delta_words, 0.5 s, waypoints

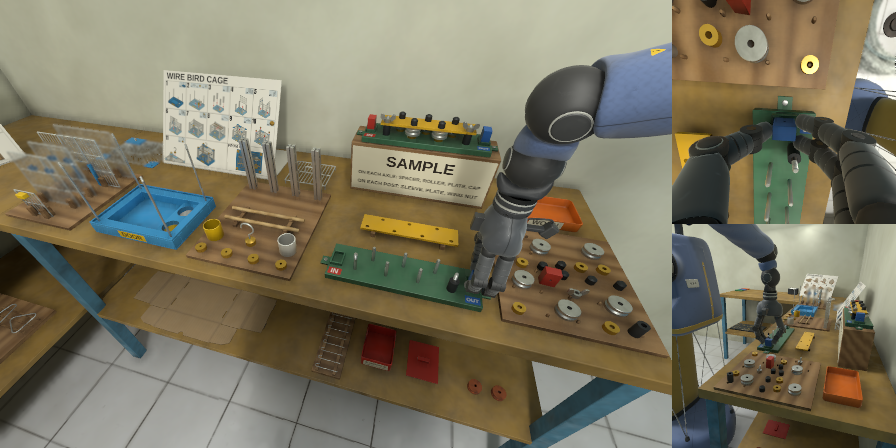R 290 497 395, 0 100 0, -27 0 -96, 28, tips 0 -26 177, 15 24 178, -15 24 178. Camera 543, 0 67 74, 100 0 0

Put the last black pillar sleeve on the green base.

R right 73 up 46 near 28 ccw 16 open 5t500498500i500502500m500502500
